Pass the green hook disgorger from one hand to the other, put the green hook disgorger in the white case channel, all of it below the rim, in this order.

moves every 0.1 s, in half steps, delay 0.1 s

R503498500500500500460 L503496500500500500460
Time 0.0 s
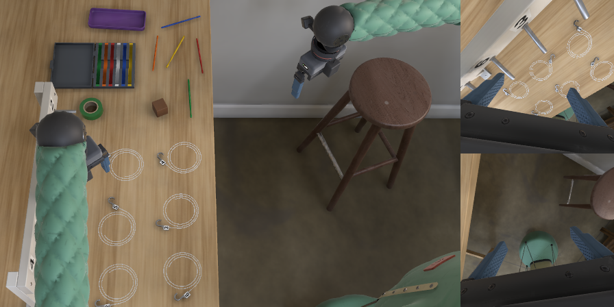C563 R571783443500600500577500564110e692743477 L439776365500600500577500564110e464738242

R486500502500504500460 L506496505501500498460
R459508505500510500460 L509498514501502498460
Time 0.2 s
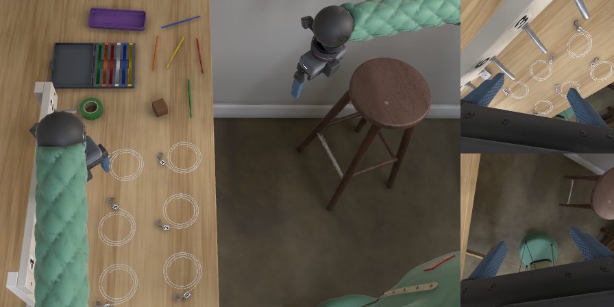C563 R571783443500600500577500563110e692744477 L439776365500600500577500564109e464738242

R430516511500516500500 L511500523502504497460
R408524514502520501460 L515502531505506496460
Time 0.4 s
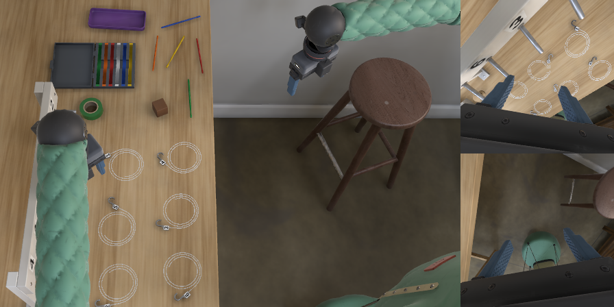C563 R567784443500600500579500561089e688744477 L439775366501600501577499563078e464738243

R396532513502522501472e398510495 L517500535506506495464
R396536513499524502500e394510489 L518498536506504495500
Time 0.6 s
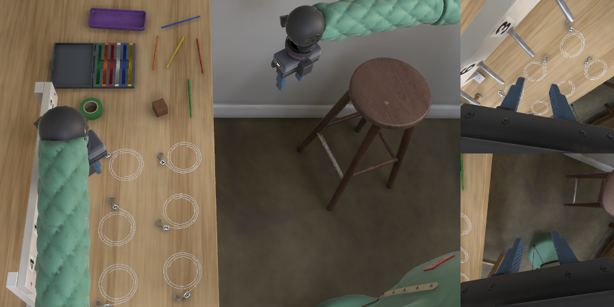C563 R557786445501600500584500555050e679744477 L440776370502600502579497562045e464738245

R399536513500524503500 L518498536506504495500
R402540513502522501500 L520500534506506495500
